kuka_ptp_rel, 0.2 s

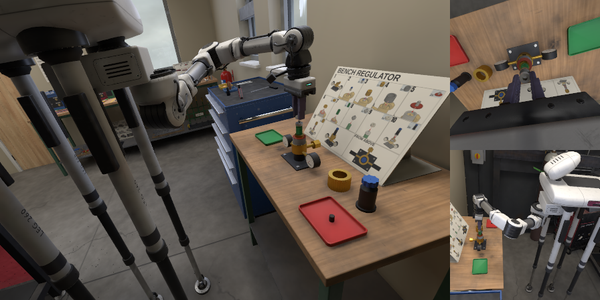R joints -57 106 81 117 -108 -91 -61, 660 -29 1028, 0 1 -100, 1 100 1, 20. Torso joints 654. Base. Camera 309 -633 1282, 12 88 -46, 96 -22 -17

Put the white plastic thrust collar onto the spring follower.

PTP_REL {A1 0.20, A2 -0.41, A3 0.55, A4 0.11, A5 0.61, A6 0.31, A7 -0.15}
GRIP(1.0)
